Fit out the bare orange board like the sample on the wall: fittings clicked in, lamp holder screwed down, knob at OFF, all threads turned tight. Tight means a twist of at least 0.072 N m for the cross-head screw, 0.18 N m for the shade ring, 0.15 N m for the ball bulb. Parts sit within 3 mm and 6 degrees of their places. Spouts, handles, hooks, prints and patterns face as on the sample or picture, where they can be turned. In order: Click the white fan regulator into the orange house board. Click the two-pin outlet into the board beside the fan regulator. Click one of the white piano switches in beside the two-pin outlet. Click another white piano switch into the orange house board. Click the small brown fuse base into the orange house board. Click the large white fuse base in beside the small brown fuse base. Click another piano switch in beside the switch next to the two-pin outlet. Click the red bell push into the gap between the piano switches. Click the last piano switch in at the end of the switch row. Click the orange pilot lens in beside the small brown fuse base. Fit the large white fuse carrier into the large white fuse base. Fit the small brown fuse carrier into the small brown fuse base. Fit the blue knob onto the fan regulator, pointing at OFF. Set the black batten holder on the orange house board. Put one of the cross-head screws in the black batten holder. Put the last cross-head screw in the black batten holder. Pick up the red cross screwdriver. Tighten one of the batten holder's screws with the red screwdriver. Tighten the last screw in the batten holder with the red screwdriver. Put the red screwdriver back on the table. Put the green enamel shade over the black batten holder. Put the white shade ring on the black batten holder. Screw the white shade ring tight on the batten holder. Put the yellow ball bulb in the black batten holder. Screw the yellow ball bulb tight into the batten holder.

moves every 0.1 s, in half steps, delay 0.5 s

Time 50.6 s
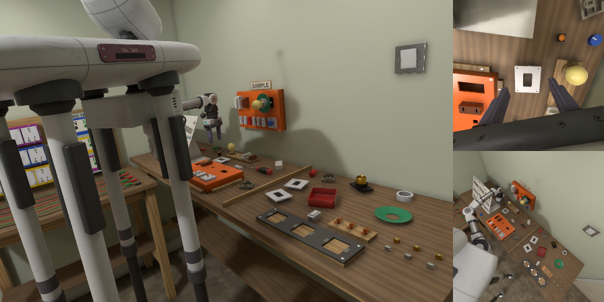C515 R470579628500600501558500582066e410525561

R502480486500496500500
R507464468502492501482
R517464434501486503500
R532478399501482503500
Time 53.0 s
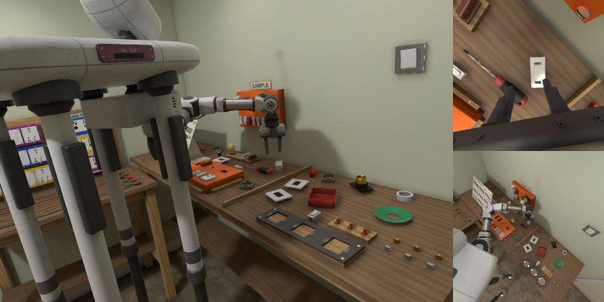C515 R543588566500599514600500493048e453525564

R500500500
hold
R500502500
R500514500
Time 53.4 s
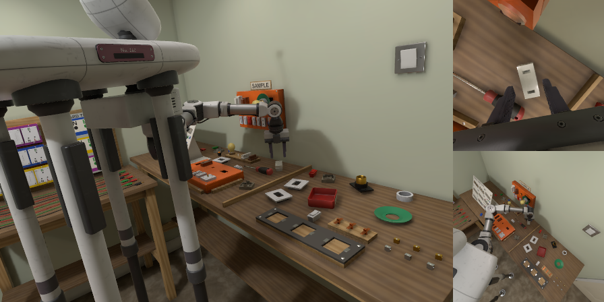C515 R546594567503599514598500482048e455528564

R502526501
R502538501
R500544500
R500536500
R500524500
R500510500
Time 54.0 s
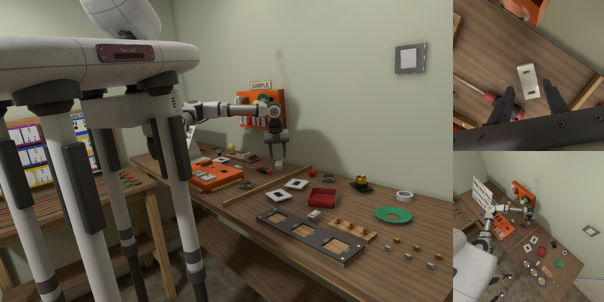C515 R546595567503599514598500482048e455529564

hold
R500500500
R500500500500500500473
hold
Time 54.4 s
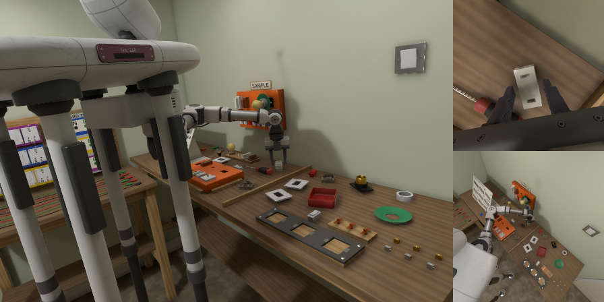C515 R546603567503599514598500482048e455533565

hold
hold
hold
hold
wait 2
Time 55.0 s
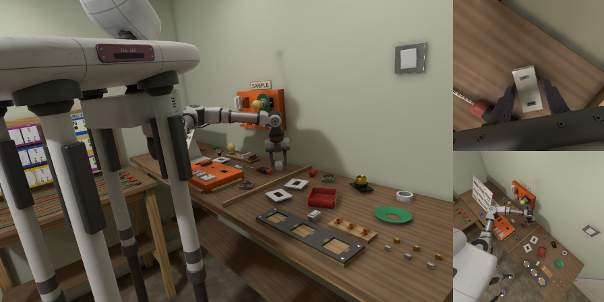C515 R546605567503599514598500482047e455533565

R500470500
R494438499
R469406496500498500500
R440396494500494500500
R405412503500486500500
R379442514499476502500
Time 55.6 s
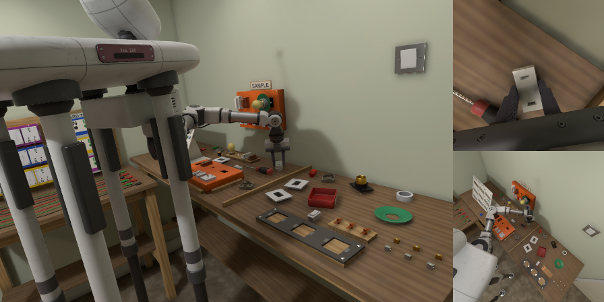C515 R546605567503599514598500482033e455533565

R363470524499462502500
R359484531499448502500
R358492537500434500500
R360498543500422500500
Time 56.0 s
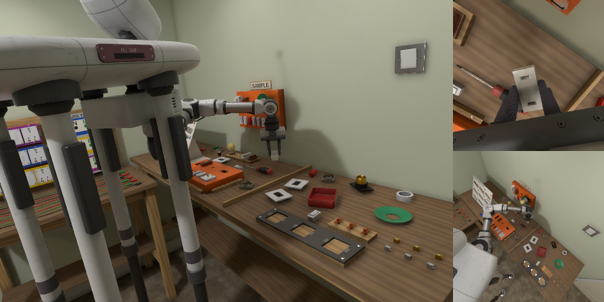C515 R537585566503599515599499484033e443521564

R361504545500408500500
R365506547499398502500e410494462
R373508548499390502500
R385512546500388500500
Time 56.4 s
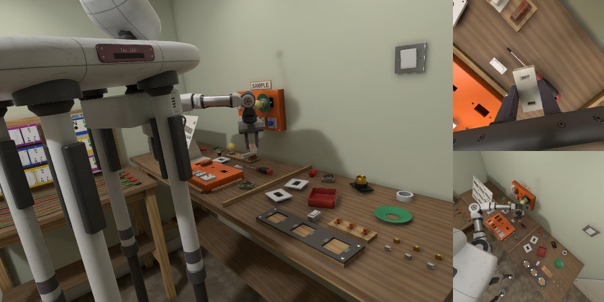C515 R513579571499599515600500509033e423517562

R395514547500386500500
R403518544500386500500
R412526543500388500500
R424536541500394500500
